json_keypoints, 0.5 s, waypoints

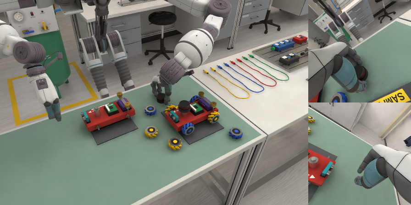R 565 -437 134, -1 1 -100, 100 -10 -1, 4, tips 21 41 154, 24 76 155, 8 54 93. L 563 52 20, 0 1 -100, 100 -1 0, 59, tips 21 -18 153, 33 -98 155, 9 -98 154. Base. Camera 1369 -455 780, -67 38 -64, 50 86 -1
{"right": {"points": [566.3, -438.8, 253.9, 553.4, -436.2, 134.0, 577.0, -438.4, 133.8], "thumb": [21.0, 40.8, 153.8], "index": [23.6, 75.7, 155.3], "middle": [8.2, 54.2, 93.0]}, "left": {"points": [563.2, 51.7, 140.1, 602.8, 51.8, 20.1, 523.7, 52.9, 20.1], "thumb": [21.4, -18.4, 153.0], "index": [33.5, -97.8, 154.6], "middle": [9.2, -98.1, 154.2]}, "base": [0.0, 0.0, 0.000]}

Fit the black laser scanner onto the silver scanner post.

{"right": {"points": [566.4, -438.9, 253.5, 553.5, -436.3, 133.6, 577.2, -438.5, 133.4], "thumb": [20.9, 40.1, 153.8], "index": [22.9, 76.3, 155.2], "middle": [8.2, 54.1, 93.0]}, "left": {"points": [563.4, 51.5, 139.1, 591.0, 51.8, 19.2, 536.1, 52.6, 19.1], "thumb": [21.4, -24.5, 153.1], "index": [33.6, -90.0, 154.7], "middle": [9.2, -88.5, 154.2]}, "base": [0.1, 0.1, 0.000]}
